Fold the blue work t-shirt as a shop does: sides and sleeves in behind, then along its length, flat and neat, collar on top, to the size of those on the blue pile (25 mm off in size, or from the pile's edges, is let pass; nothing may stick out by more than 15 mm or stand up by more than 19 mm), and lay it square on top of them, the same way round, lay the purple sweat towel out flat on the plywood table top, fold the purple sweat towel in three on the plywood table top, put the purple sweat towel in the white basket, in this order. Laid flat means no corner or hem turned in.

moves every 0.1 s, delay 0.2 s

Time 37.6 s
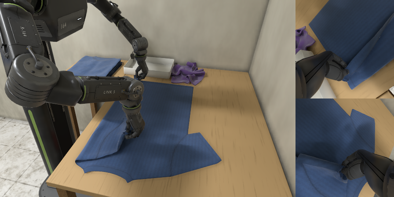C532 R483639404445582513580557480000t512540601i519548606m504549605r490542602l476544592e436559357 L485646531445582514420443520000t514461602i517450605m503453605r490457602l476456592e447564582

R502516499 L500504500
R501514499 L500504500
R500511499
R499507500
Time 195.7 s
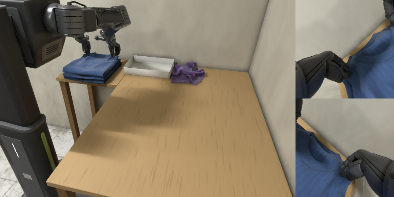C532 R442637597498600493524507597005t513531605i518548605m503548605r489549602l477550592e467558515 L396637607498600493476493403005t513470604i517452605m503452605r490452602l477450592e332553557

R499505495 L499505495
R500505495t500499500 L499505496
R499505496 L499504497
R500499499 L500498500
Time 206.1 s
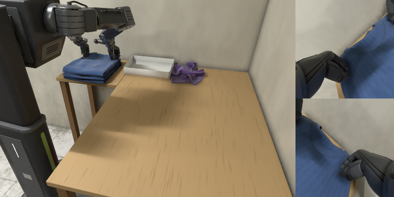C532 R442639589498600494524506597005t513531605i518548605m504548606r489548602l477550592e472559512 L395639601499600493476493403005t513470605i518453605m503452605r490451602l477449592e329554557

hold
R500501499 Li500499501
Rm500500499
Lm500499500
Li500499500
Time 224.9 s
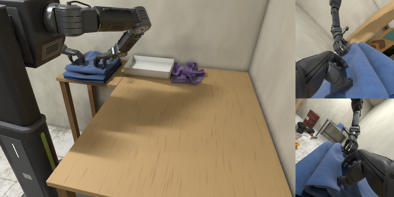C532 R426639554465593514414463534034t511516604i518563605m503563605r489563602l477565592e491557496 L392639564537593496408537510034t512484604i518437606m503437606r489437602l477435592e304556551

Lt504505500
Rt505495501 L500501496
Lt505505500
hold
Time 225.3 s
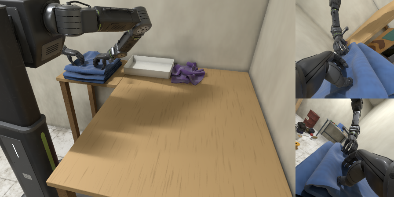C532 R426639553465593514414463534034t512516604i518563605m503563605r489563602l477565592e492557495 L392639563537593496408537510034t512484605i518437606m503437606r489437602l477435592e303557551

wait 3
Rt505495501
L500501499
R500501500t505494500 L500501501
R500501502 L500500502
R501501504 L501500503
R501501505 L501501505
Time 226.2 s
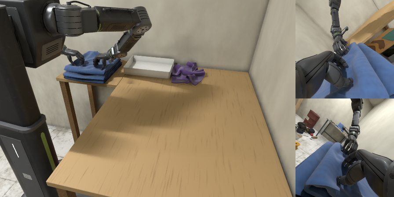C532 R426639553465593514414463534034t513516605i518563605m503563605r489563602l477565592e491557495 L392639563537593496408537510035t513484604i518437606m503437606r489437602l477435592e303557551

R502502506 L502501506
R503501507t500495501 L502501508t500504501
R503501508 L502501508t498504501
R503501509t496496501 L502501510t496503501
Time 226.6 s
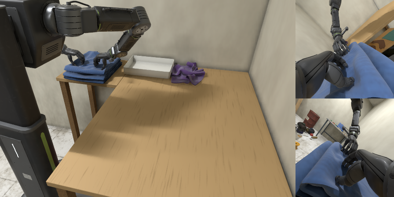C532 R426639555465593514414463534036t517515604i518563605m503563605r489563602l477565592e490557496 L392639564537593496408537510035t517485604i518437606m503437606r489437602l477435592e305556552

R503502510t494496500 L502501510t494503501
R503502510t492497500 L502501510t493503500
R503501510t491497500 L502501510t492503500
R503501510t491497500 L502501510t492503500
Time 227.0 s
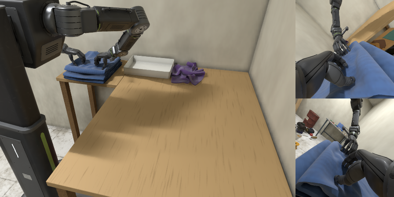C532 R427639557465593514414463535036t519514605i518563605m503563605r489563602l477565592e489557498 L393638567537593496408537510036t519485605i518437606m503437606r489437602l477435592e307556552

R503501509t492497500 L502500510t492503500
R502501508t493497500 L502500509t492503500
R502501507 L502500508t493503499
R502501506 L501501506t494502499
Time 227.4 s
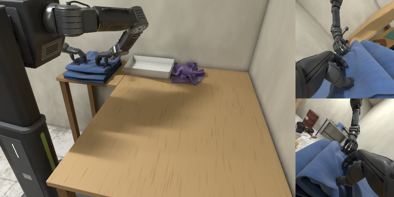C532 R428639560465593514414463535036t514515605i518563605m503563605r489563602l477565592e488557499 L394638570537593496408537509035t515485605i518437606m503437606r489437602l477435592e309556553

R502501506 L501501505
Rt496498500
hold
L500500501t497502500
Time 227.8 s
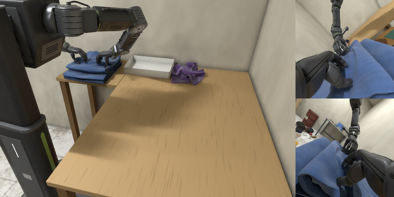C532 R429639562465593514414463535036t512515605i518563605m503563605r489563602l477565592e487558500 L394638572537593496408537509035t511485604i518437606m503437606r489437602l477435592e310556553

Lt498502500
Rt497498499
Rt498498499 Lt499502500
hold
Lt499502500
hold
R501497500t499498501 L500497499t499502500
R501493500r500501500l500501500 L500493499500500499500i500499500m500499500r500499500l500499500
R501489500501500501500 L500490500
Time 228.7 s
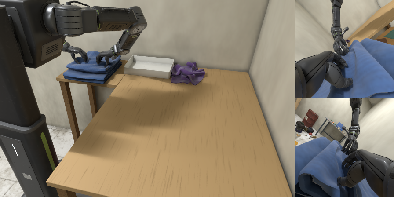C532 R429639563465593514414463535035t511515604i518563605m503563605r489563602l477565592e486558501 L394638573537593496408537510035t512485604i518437606m503437606r489437602l477435592e310556554

R500486499t500498500m500501500 L499488499t499502500
R501485498501500502500 L498486499500500498500t501500501
R502484498501500502500t502500500i500501500r500501500l500501500 L497486498t501500501i500499500m500499500r500499500l500499500
R502486497501500503500t502501500 L496487499500500497500t502499500
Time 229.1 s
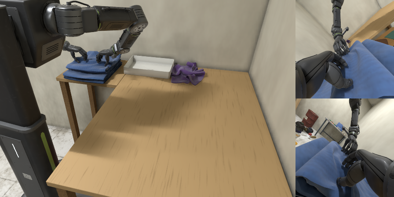C532 R429636563465592514414462534037t511513605i518563605m503563605r489564602l477566592e487556500 L394636573538592496408538509038t511486604i518436606m503436606r489436602l477434592e309554553

R503487497501500503500i500502500m500501500r500501500l500501500 L496489499500500497500t501500500i500499500m500499500r500499500l500498500
R505489496501500503500r500501500l500501500 L493491499500500497500r500499500l500499500
R508491493502500504500t500499500i500502500m500502500r500502500l500502500 L490493499500500496500t500501500i500498500m500498500r500498500l500498500
R510492489502500504500 L486494498500500496500l500499500
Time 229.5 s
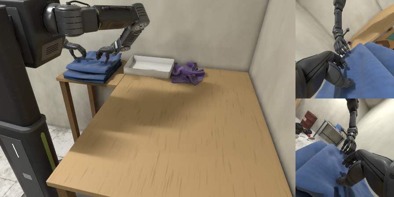C532 R430631563462591515415459534038t512513604i518564605m503564605r489565602l477567592e489554498 L393632573540591496409541509038t512486605i518436606m503435606r489435602l477433592e306552553

R513494486502500504500t500498500i500502500m500502500r500502500l500502500 L482494497499500495500t500502500r500498500l500498500
R514494483502500504500 L481495496499500495500
R515496482501500505500t500498500i500502500m500502500r500502500l500502500 L480496496499500495500t500502500i500498500m500499500r500498500l500498500e480507489
R513497483501500505500l500501500 L481498497500500496500r500499500l500499500
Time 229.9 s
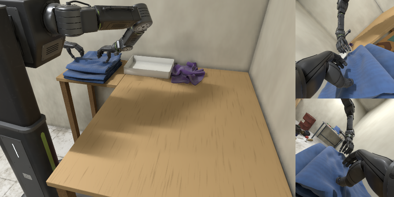C532 R432629560459589517417455533041t512513604i518566605m503566605r489567602l477568592e493554494 L389630573544589496411545509041t512487605i518434606m503434606r489433602l477432592e301552551

R511499485501499504500t500498500m500502500l500501500 L483499496500500496500t500502500m500498500r500499500l500499500
R509502487502499504500m500501500 L485502496500500496500
R508506488502500504500i500501500m500501500r500501500l500501500 L487504495499500496500i500499500r500499500l500499500
R507509489 L488506496499500496500
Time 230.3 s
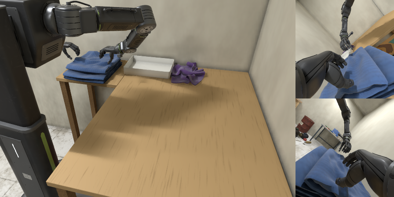C532 R437627555454587519420450533044t512511604i518568605m503568605r489568602l477570592e497555488 L383629572549587496413549509044t512489605i518432606m503433606r489432602l477430592e295554547

R507510490501500503500t500499500m500501500r500501500l500501500 L490508496t500501500i500499500m500499500r500498500l500499500
R505510491 L491509496500500497500r500499500
R504511492501500503500i500501500r500501500 L493509496i499499500r500499500l500499500
R503510493 L494508496500500497500
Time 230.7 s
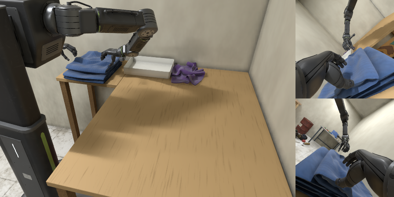C532 R439630551451585520421447531046t512510604i518569605m503569605r489569602l477571592e499558485 L379630571553585495416553508046t512490605i518431606m503431606r489431602l477429592e292557545

R503509494 L495507496i500499500
R502505496
hold
hold
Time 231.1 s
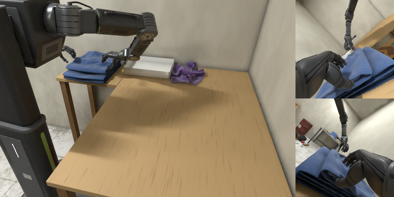C532 R440633549449583521423444531047t512509605i518569605m503569605r489570602l477572592e499561483 L377633570555583495417556508047t512491605i517431606m503431606r489430602l477428592e291560544

R500500498
R499500497 L500500498
R499501496 L499501496
R498502494 L499501495
R498502493 L499502494
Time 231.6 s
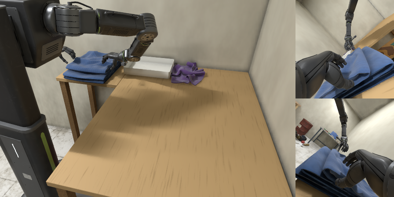C532 R441634549449583521423444531047t512509605i518569605m503569605r489570602l477572592e499561483 L377634570556583494417556508048t512491605i518430606m503431606r489430602l477428592e291560544

R498502492 L499502494
R498502492 L499502493
R498503492500500501500 L498502493
R497503492 L498502493
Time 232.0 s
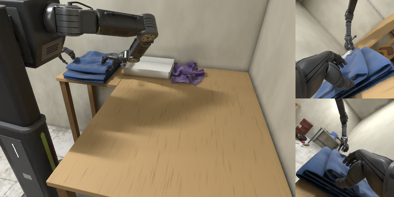C532 R440635547449583521423444531047t512509605i518569605m503569605r489570602l477572592e499562482 L377635568556583495417556508048t512491605i518430606m503431606r489430602l477428592e290561543

R497503493 L499502493
R497503493 L499502494
R496503494 L500503494
R496502495 L500503495
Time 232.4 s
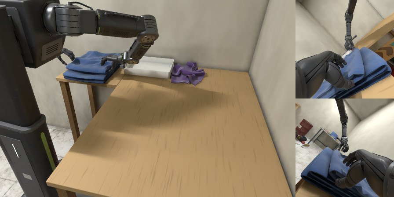C532 R439636545448583521423444531047t512509605i518569605m503569605r489570602l477572592e500563480 L376636566556583495417556508048t512491605i518430606m503431606r489430602l477428592e289561543

R494502497 L503502495
R492502498 L505502495
R489502499 L508501495
R488501500 L509501495
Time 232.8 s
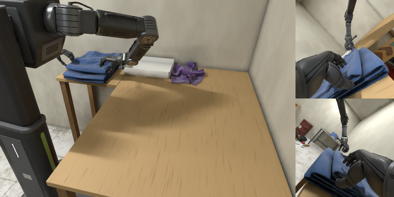C532 R438637543448583521423444531047t512509605i518569605m503569605r489570602l477572592e500563480 L376637565556583495417556508048t512491605i518430606m503431606r489430602l477428592e289562542

R489500501 L509499497
R490499502 L508499498
R491498503 L508498499
R491497503 L508498499
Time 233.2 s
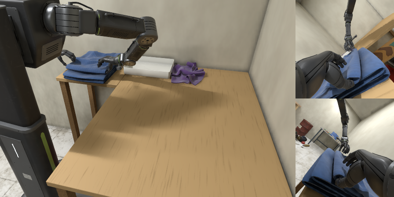C532 R434638544448583521423444531047t512509605i518569605m503569605r489570602l477572592e499564481 L379637564555583494417556508048t512491605i518430606m503431606r489430602l477428592e290563543

R492497504 L508498500
R492498504 L507498500
R493498504 L506498501
R494499504 L506498501
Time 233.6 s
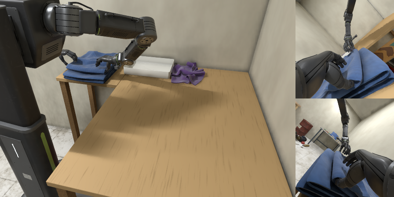C532 R431637545448583521423444531048t512509605i518569605m503569605r489570602l477572592e498565482 L382637564556583494417556508048t512491605i518430606m503431606r489430602l477428592e292563544

R495498503 L505498501
R496498503 L505499500
R496498503 L504499500
L504499500
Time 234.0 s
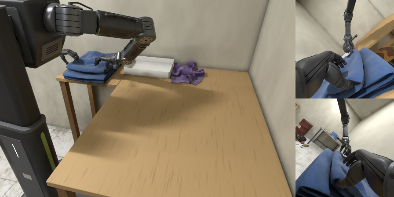C532 R429637547448583521423444531048t512509604i518569605m503569605r489570602l477572592e497565484 L384636564555583494417556508048t512491605i518430606m503431606r489430602l477428592e293563544

R498499501
hold
Rt501500500
hold
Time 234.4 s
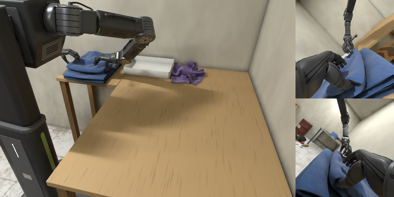C532 R428636548448583521423444531048t512509604i518569605m503569605r489570602l477572592e497565485 L385636565555583494417556508048t512491605i518430606m503431606r489430602l477428592e294563545

hold
R500500500 L500500499
R501501502 L500501499500501500500
R501502503 L500502500
R502502504 L500502500
R502502504t499500500 L500502500
R502501503 L501502500
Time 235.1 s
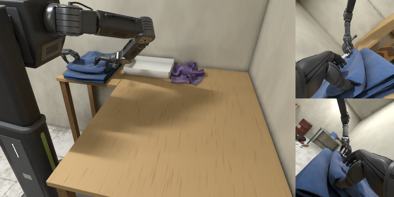C532 R429637548448583521423444531048t513509605i518569605m503569605r489570602l477572592e496565485 L385636565556583494418556509048t512491605i518430606m503431606r489430602l477428592e294564545

hold
Rt499499500
R500500500 Lt500501500
hold
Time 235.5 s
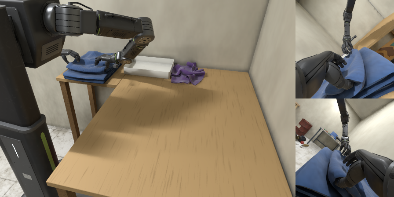C532 R429637550448583521423444531048t513509605i518569605m503569605r489570602l477572592e496566486 L385637565555583494418556509048t512491605i518430606m503431606r489430602l477428592e295564545

Rt498499500
hold
Lt500501499
hold
Rt498498500
L500500499
R499501499
L501501499
R499502500
R499502500 L501501499
Lt500501501
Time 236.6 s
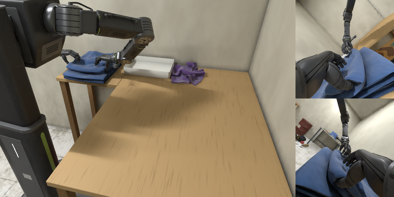C532 R429638550448583521423444531048t512509605i518569605m503569605r489570602l477572592e496566486 L385637565555583494417556509048t513491604i518430606m503431606r489430602l477428592e295564545

R499501500500499500500
Rt499498500
hold
Lt501500500
hold
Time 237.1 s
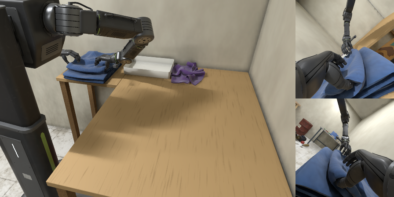C532 R429638550448583521423444531048t512509605i518569605m503569605r489570602l477572592e495566487 L386638565555583494417556509048t512491605i518430606m503431606r489430602l477428592e295564545

Rt499497500
Lt501501500
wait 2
R499501499 L500500498
R499501498 L500500497
R499501496 L500501496
R499501495 L499501494
R498501494 L499500493
R498501493 L499500492
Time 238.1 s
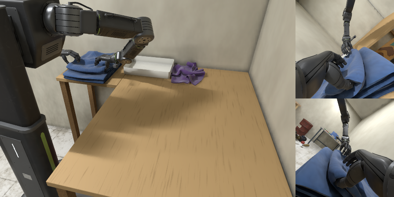C532 R429638550448583520423444531048t512509604i518569605m503569605r489570602l477572592e495566487 L385638564555583494417556509048t512491604i518430606m503431606r489430602l477428592e295564545

R498501492 L499500491t502502500
R497501491t503496500 L498500490
R497501490t504496500 L498501490t503503500
R497502490 L498501490
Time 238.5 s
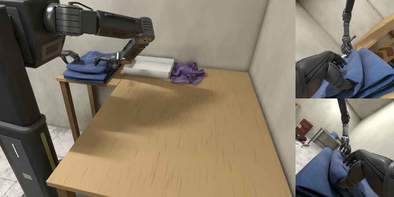C532 R429638548448583521423444531047t509510604i518569605m503569605r489570602l477572592e496566486 L385638563555583494417556509047t512490604i518430606m503431606r489430602l477428592e294565545

R498502490t505496500 L498500490
R497502490t505496500 L498500489
R497501490500500500500t506495500 L498501489t503504501
R497501490t506495500 L498501489t503505501
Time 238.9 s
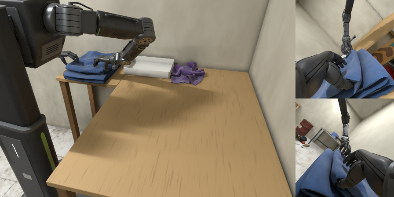C532 R428638546448583521423444530047t510510604i518569605m503569605r489570602l477572592e497566484 L384638560555583494417556509047t512490604i518430606m503431606r489430602l477428592e292565543

R497502490t507494501 L498501490
R498502491 L498501491t504505500
R498502492 L499501492t505506500
R498502493 L499501493
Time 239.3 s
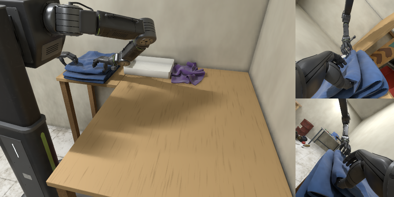C532 R427638543448583521423444530047t511510604i518569605m503569605r489570602l477572592e498566482 L384638557555583494417556509046t511489605i518430606m503431606r489430602l477428592e290565542

R498502494t506493500 L499501494t505507500
Rt507493500
Rt507492500 Lt506507500
hold
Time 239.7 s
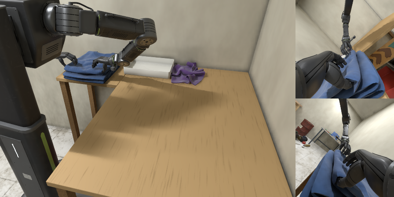C532 R427638542449583521423444530046t512511604i518569605m503569605r489570602l477572592e498566481 L383638555555583494417556509047t511490605i518430606m503431606r489430602l477428592e290565541

hold
Rt506491500 Lt506508500
Lt506508499
Lt507508499
hold
Rt507490500
hold
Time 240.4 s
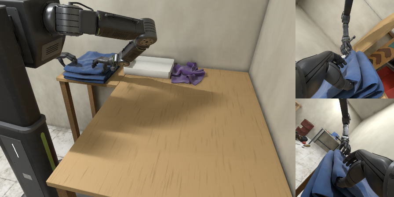C532 R427638541449583521423444530047t512510604i518569605m503569605r489570602l477572592e499566481 L383638555555583494417556509048t514491604i518430606m503431606r489430602l477428592e289565541

Lt504507500
Rt503497500i500498500m500498500r500498500l500498500 Lt501502501i500502500m500502500r500502500l500503500
R499502497t501505500i499496500r500494500l500494500 L499501498t500497501r500506500l500506500
R500501496t500501500i500498500m500498500r500498500l500499500 L498501498t500486499i499507499m500505499l500506500
Rt501505500i500497500m500498500r500495500l500495500 Lt500497500i500504500m500503500r500503500l500502500
R501499497t502517497i500491499m500494499r500495500l500495500 L498500499t500494499i500504499m500504499r500504500l500504500
R502499497t501504500i500495500m500495500r500496500l500496500 L497499499t501483496i500511498m500508498r500506500l500506500
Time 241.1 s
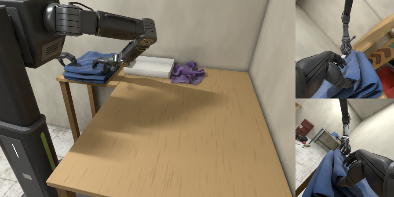C532 R427638541449583521423444530042t512513604i518567605m503568605r489566602l477568592e499566481 L383638554555583494417556509037t513484604i517435605m503434605r489435602l477434592e289565541

R502499496t501507499i500495499r500495500l500496500 L496498498t500497500i500504500m500504500r500505500l500505500
R502499496t501516495i500490498m500493499r500495500l500495500 L496498498t500502501i500500501m500500501r500504500l500503500
R502499496t503532487i499482495m500489497r500495500 L496498498t500496500i500503500m500502500r500504500l500504500
R503499497t504535482i499480493m501487496r500496500l500495500 L497499498t500502501i500501500m500501500r500502500l500502500
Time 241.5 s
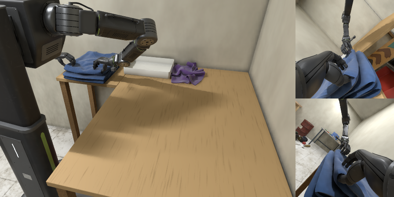C532 R427638540448583521423444530027t513522604i518560605m503562605r489561602l477563592e499566480 L382638554555583494417556509022t513475603i518442605m503440604r489440602l477439592e289565541

R503498497t504524486i499484494m501489497r500495500l500495500 L497499498t500498501i500505500m500505500r500504500l500504500
R503498497t503520488i500484494r500494500l500494500 L497499498t500500501
R503499497t503520488i500482494m500492498r500495500l500495500 L496498499t500497500i500504500m500504500r500505500l500505500
R503499497t504521487i500481493m500491497r500496500l500496500 L496498499t500496500i500505500m500505500
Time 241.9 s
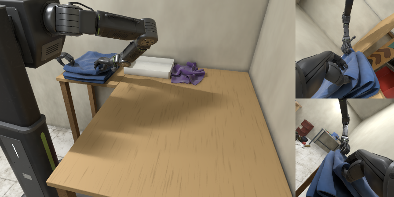C532 R428638539448583521423444530000t514540598i517552603m504553603r489555602l477556592e500566479 L381638554555583494417556509022t513477604i518443605m503442605r489444602l476442592e288565540

R503499497t503522486i499480492m500490497r500496500l500497500 L496499499t500496500m500505500r500505500l501505500
R502500497t503524485i499479491m500490496r500496500l500497500 L497500499t500496500i500504500m500504500l501504500
R503501497i499478491m500489496r500496500l500497500 L497501499t500496500i500505500m500505500r500506500l500505500
R503502498t503525484 L497502499t500496500i500505500m500505500r500506500l500505500
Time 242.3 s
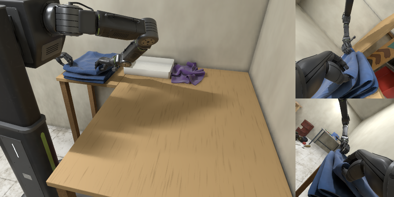C532 R429638539448583521423444530000t515540599i518552605m504551604r489550603l477551592e500565479 L380637554555583494418556509012t513473605i518448605m503448605r489449602l477447592e287564540

R503501498i500477490r501497499l500498500 L497502499t500496500i500505500m500505500r500506500l500505500
R502501498t505526483i501476490m501489496r501497499l500498500 L497501499t500495500i500506500m500505500r500506500l500505500
Rm501488495 Lt500495500i500506500m500505500r500506500l500505500
Ri500475489r500496499 Lt500494500i500507499m500506500r500505499l500505500
